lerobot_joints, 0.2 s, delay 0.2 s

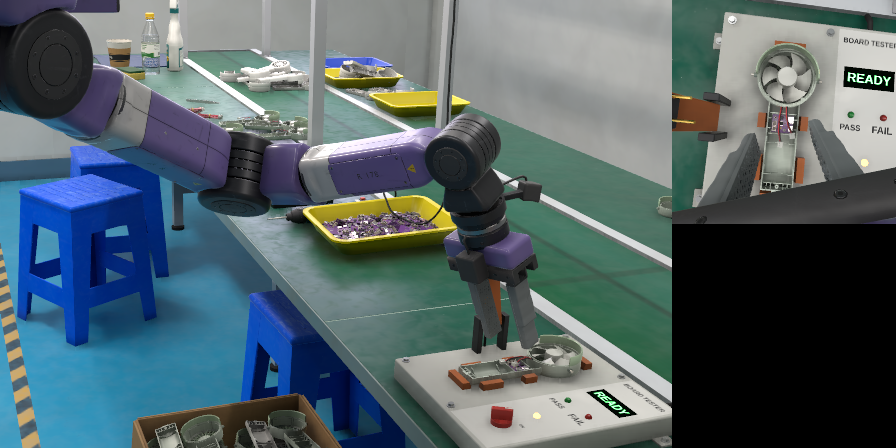R joints -35 58 76 100 -45 -95 107, 897 -105 93, 33 -3 -94, 30 -94 14, 52. Torso joints 379. Camera 237 -1113 623, 36 88 -31, 93 -36 4
{"j1.pos": -34.9, "j2.pos": 58.3, "j3.pos": 75.6, "j4.pos": 100.5, "j5.pos": -44.6, "j6.pos": -95.2, "j7.pos": 107.2, "grip.pos": 47, "t1.pos": 378.5}

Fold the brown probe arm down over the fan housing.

{"j1.pos": -31.7, "j2.pos": 58.1, "j3.pos": 67.3, "j4.pos": 95.1, "j5.pos": -51.1, "j6.pos": -99.6, "j7.pos": 96.8, "grip.pos": 47, "t1.pos": 378.5}
